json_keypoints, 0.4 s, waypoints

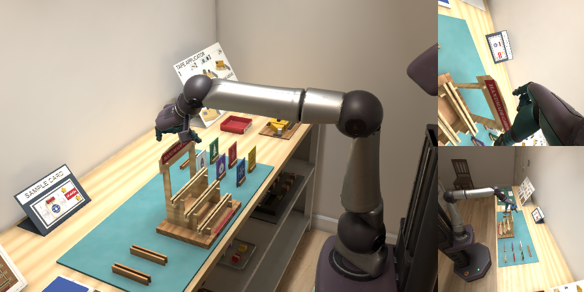R 568 -62 266, -3 -56 -83, 100 3 -5, 70, tips 15 -12 123, 16 104 124, 6 43 74, -10 40 66, -21 39 59. Base. Camera 160 902 796, 25 -84 -47, -96 -27 -2
{"arm": {"points": [571.5, 5.7, 365.3, 523.3, -63.3, 268.6, 613.5, -60.3, 263.7], "thumb": [15.3, -12.0, 123.0], "index": [15.7, 103.7, 124.4], "middle": [5.8, 43.1, 74.1], "ring": [-9.9, 39.9, 66.0], "little": [-21.1, 39.4, 59.3]}, "base": [0.0, 0.0, 0.000]}

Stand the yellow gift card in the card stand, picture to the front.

{"arm": {"points": [560.7, -27.2, 381.5, 523.6, -101.5, 284.3, 610.6, -86.4, 279.7], "thumb": [15.3, -10.0, 124.0], "index": [14.7, 103.7, 124.4], "middle": [5.8, 43.1, 74.0], "ring": [-10.0, 40.5, 65.1], "little": [-21.7, 39.4, 59.6]}}
